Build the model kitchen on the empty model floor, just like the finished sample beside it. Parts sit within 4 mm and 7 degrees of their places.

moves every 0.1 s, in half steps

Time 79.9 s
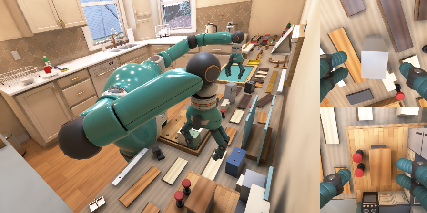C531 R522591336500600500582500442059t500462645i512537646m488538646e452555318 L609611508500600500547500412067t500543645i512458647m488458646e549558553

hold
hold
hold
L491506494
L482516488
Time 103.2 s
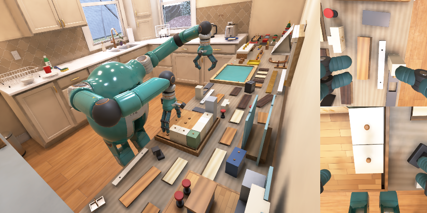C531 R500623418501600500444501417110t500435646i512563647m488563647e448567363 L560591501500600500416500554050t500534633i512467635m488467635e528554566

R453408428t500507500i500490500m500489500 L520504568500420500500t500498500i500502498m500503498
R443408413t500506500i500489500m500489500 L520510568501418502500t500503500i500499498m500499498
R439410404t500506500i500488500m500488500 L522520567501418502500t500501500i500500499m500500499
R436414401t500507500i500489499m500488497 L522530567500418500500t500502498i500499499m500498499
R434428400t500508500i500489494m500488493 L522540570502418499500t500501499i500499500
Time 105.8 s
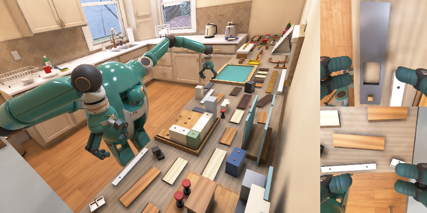C531 R453591346500600500443500418049t500466631i512532631m488532632e382556348 L584641575500600500581500442051t500535632i512467633m488466632e514557582

L494510492
L487520485
L484538480
L484554480
L489564488
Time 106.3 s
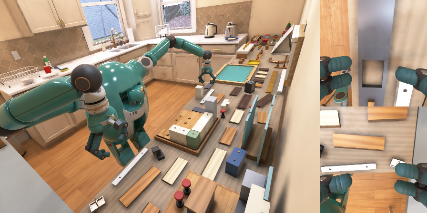C531 R453591346500600500443500418049t500466631i512532631m488532632e382556348 L580650571500600500581500442051t500535632i512467633m488466632e514558582

L498560497
L500544500
L500526500
R500500500 L500512500
hold
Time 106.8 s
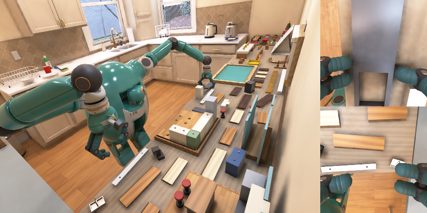C531 R453591346500600500443500418049t500466631i512532631m488532632e382556348 L580659570500600500581500442051t500535632i512467633m488466632e517562581

hold
Lt500496498i500504498m500505498
Lt500495498i500505498
hold
Li500504499m500505499
Li500504500
Lt500502501i500502500m500501500
Lt500498500i500503499m500502499
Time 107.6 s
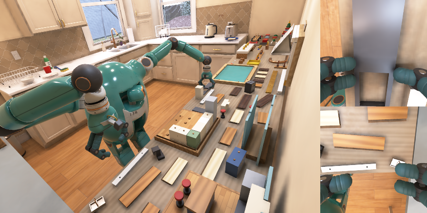C531 R453591346500600500443500418049t500466631i512532631m488532632e382556348 L580659570500600500581500442043t500532631i512472631m488472631e517561581

Lt500495499i500504498m500503499
Li500504498m500504499
Lt500495497i500505498m500505499
hold
hold
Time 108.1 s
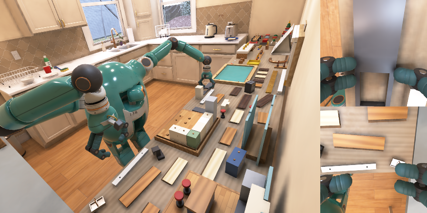C531 R453591346500600500443500418049t500466631i512532631m488532632e382556348 L580659570500600500581500442042t500532630i512473631m488472630e517561581

L500488500
L500470500
L499446498
L499426498
L498414494
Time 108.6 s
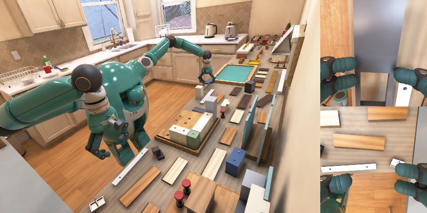C531 R453591346500600500443500418049t500466631i512532631m488532632e382556348 L580646570500600500581500442042t500532630i512473631m488473631e513557582

L493412483
L486410461
L478410440
L471410416
L464412398
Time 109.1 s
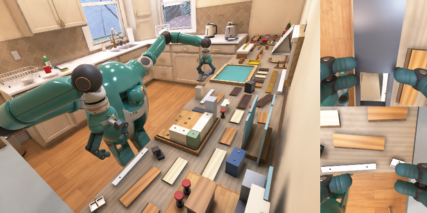C531 R453591346500600500443500418049t500466631i512532631m488532632e382556348 L574621555501600500581500442042t500532630i512473631m488473631e507550584

L460426392
L457442389
L459468387
L460488389
L460498389
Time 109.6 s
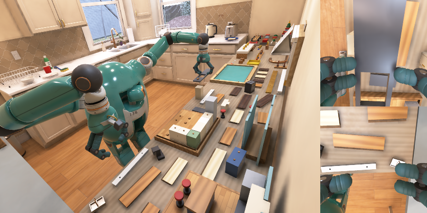C531 R453591346500600500443500418049t500466631i512532631m488532632e382556348 L563610525501600501581500442042t500532630i512473631m488473631e512552581

L460500389
L460502389e560526454
L459502387499500503500
L460500389
L458502390
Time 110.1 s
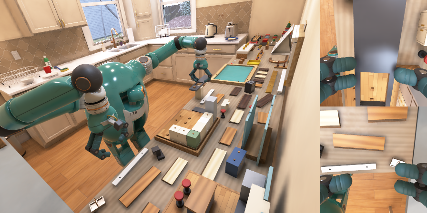C531 R453591346500600500443500418049t500466631i512532631m488532632e382556348 L552610497500600501581500442042t500532630i512473631m488473631e528560567

L458500390
L460500392
L460502389e546514401
L460502389e537508395
L460500389
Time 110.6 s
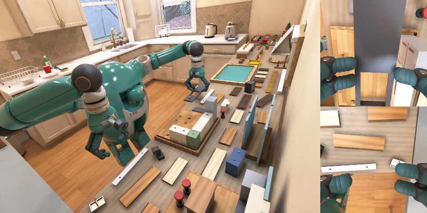C531 R453591346500600500443500418049t500466631i512532631m488532632e382556348 L540610464500600501581500442042t500532630i512473631m488473631e542565540

L460502392
L458502390
L460500392
L464504401
L467510413
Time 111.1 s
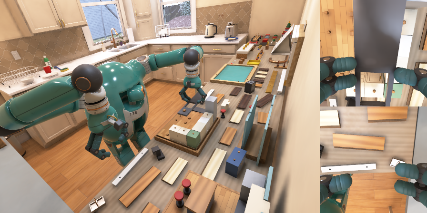C531 R453591346500600500443500418049t500466631i512532631m488532632e382556348 L529611435500600501581500442042t500532630i512473631m488473631e544566510

L477526438
L484544460
L495560482
L499566496
L500552500
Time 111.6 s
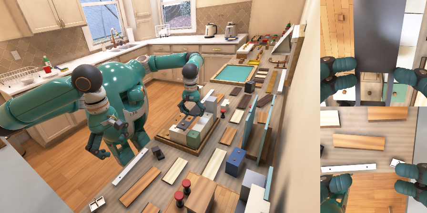C531 R453591346500600500443500418049t500466631i512532631m488532632e382556348 L526625428500600501581500442042t500532630i512473631m488473631e543573500

L500532500
L498514501
Lm500505497
L500500500
hold
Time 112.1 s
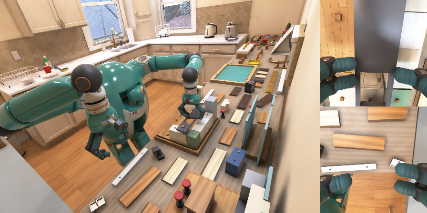C531 R453591346500600500443500418049t500466631i512532631m488532632e382556348 L526628428500600500581500442043t500533630i512473631m488473630e543575500

L503500501
L508498497
L515498494
L528500488500498500500
L540502484
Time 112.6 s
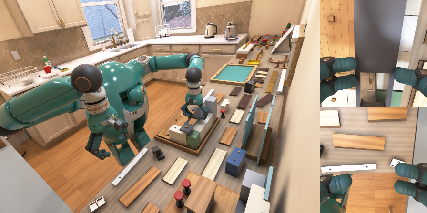C531 R453591346500600500443500418049t500466631i512532631m488532632e382556348 L531628426500600501582500442043t500533630i512473630m488473630e543575500

L542504483
L536506485
L523510491
L511512495
L503510498
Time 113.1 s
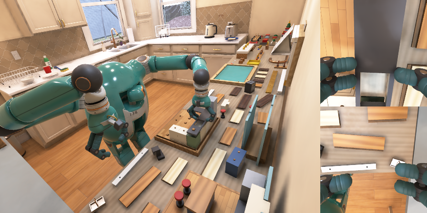C531 R453591346500600500443500418049t500466631i512532631m488532632e382556348 L537630423500600500582500442043t500533630i512473630m488473630e542577498

hold
hold
hold
L499502503
L499504503
L498508501497500499500
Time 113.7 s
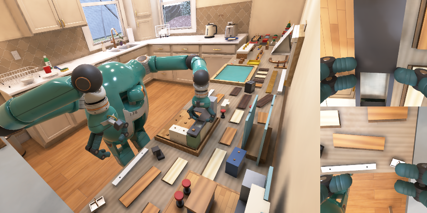C531 R453591346500600500443500418049t500466631i512532631m488532632e382556348 L537631423500600500582500442043t500533630i512473630m488473630e542577498

L500508500
L498506501
L498504504
L499504506
L499506503
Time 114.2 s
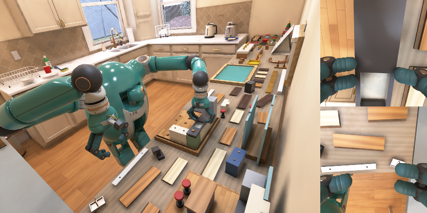C531 R453591346500600500443500418049t500466631i512532631m488532632e382556348 L537633424500600499582499442043t500533630i512473630m488473630e543578499

L500508500
L500510500
L501508502m500502500
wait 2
Lt500497501i500504501m500498503
Lt500506510i500493510m500488512
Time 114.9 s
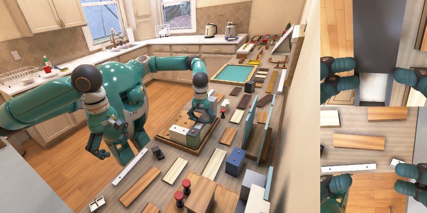C531 R453591346500600500443500418049t500466631i512532631m488532632e382556348 L537634424500600499582499442040t500532630i512472630m488477629e543579499

Lt500521517i500474518m500469519
Lt500538515i500463516m500458518
Li500466508m500454514
Lt500523501
Lt500511498m500475499
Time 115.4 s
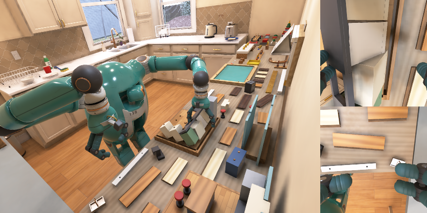C531 R453592346500600500443500418049t500466631i512532631m488532632e382556348 L537635425499600500582501442119t500569647i512431647m488435649e543579499

Li500495499m500488497
Li500497500m500494499
Li500497500m500498500
Lt500501500m500501500
Li500501500
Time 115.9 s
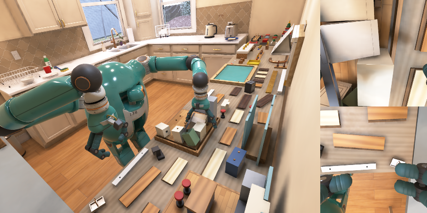C531 R453591346500600500443500418049t500466631i512532631m488532632e382556348 L537635424500600499582499442126t500575645i512423646m488426647e543579500

R497504499500496500500t500501500 L499498498i500502500
R490512500500490500500t500504499i500497499m500497499 L497488499i500503501
R480528499500478500500t500501500i500499500m500499500 L497472502499500503500t500493500m500507500
R466550497500462500500t500504499i500496499m500496499 L501448512t500488500m500512500
R452568494500446500500t500499499i500499499m500499499 L506428527t500489500m500512500
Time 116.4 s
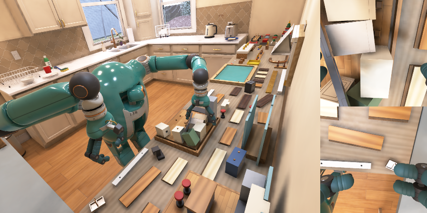C531 R449597345500600500458500409046t500468630i512531631m488531631e376557349 L537628425499600499582500442123t500569646i512426647m488432647e543576501

R441578495498432501500t500501500i500498499m500497499 L512418550t500490500m500511500
R433584495498424501500i500500499m500500499 L520414571t500493500m500511500
R432586496500422500500t500501500i500500501m500501500 L526414591t500494500m500511500
R433586495500424500500m500501500 L528414604t500495500m500511500
R441586495500432500500i500500501 L529416609t500496500m500511500e489442600
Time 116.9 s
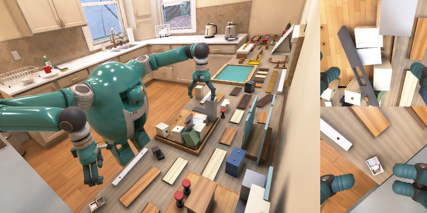C531 R431620344500600500526500403043t500469630i512530631m488530630e358554358 L543605446500600499582500442102t500557646i512426647m488449647e545564520

R452584497500444500500 L530424608t500496500m500510500e480440598
R466576497500460500500 L530442608t500495500m500505500e477462594
R482562498500476500500 L530466608t500495500m500504500
R492542498 L530482608t500495500
R498524501500498500500 L530498603502500499500t500495500
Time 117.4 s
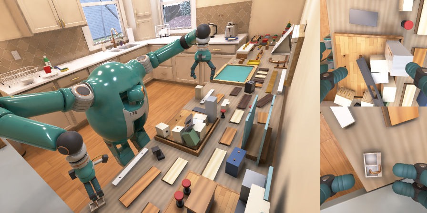C531 R423639343500600500555500417043t500469630i512530631m488530630e354554360 L551591476499600499582500442091t500551646i512426647m488458647e538555547

R500510500 L526500591t500495500
R500502500 L520500568t500495500
L513500547
L508500526t500497500
Lt500497500
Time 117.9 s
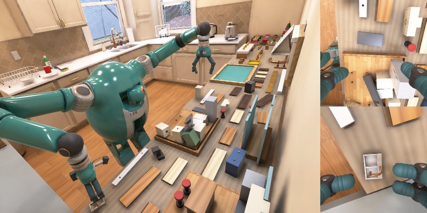C531 R423640343500600500555500417043t500469630i512530631m488530630e355554360 L556591493500600499582500442085t500544646i512426647m488459647e532555561

Lt500506500i500503501m500503500
Lt500508500i500501500m500500499
L500500500t500499500i500510500m500500499
Lt500494499i500510499m500499500
Li500510499
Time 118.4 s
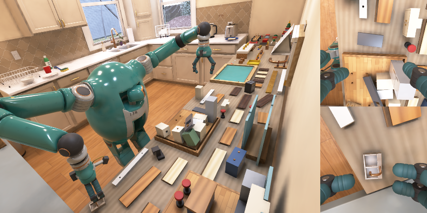C531 R423640343500600500555500417043t500469630i512530631m488530630e355554360 L556591493500600500582500442081t500545646i512435648m488460646e532555561

Li500509499
Lt500499500i500511500
Lt500504500i500512500
Lt500503500i500512500
Lt500499500i500512500
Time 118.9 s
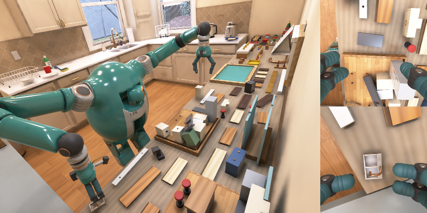C531 R423640343500600500555500417043t500469630i512530631m488530630e355554360 L556591493500600500582500442073t500545645i512450647m488459647e532555561

Lt500497500i500499500m500502500
Lt500499500i500501500m500499500
R503498501 L498500497i500503500
R513490501 L494500487498498497500
R528476502 L489500474495494493500
